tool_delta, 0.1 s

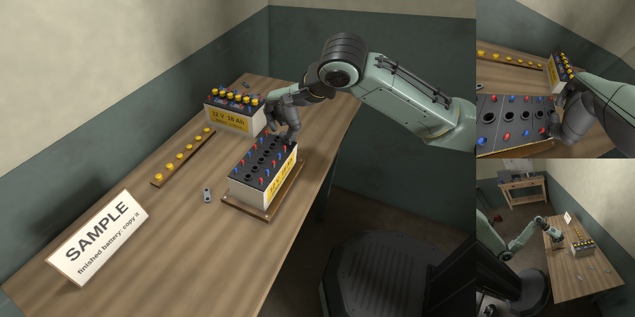R 65 435 520, -10 99 -6, -43 1 90, 9, tips 22 37 129, 23 76 131, 8 52 88, -13 49 78. Base. Camera 539, -6 70 71, 100 9 0

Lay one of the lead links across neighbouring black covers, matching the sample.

R503500479500500500499t500499500i500500500m500500501r500500502 B500500500
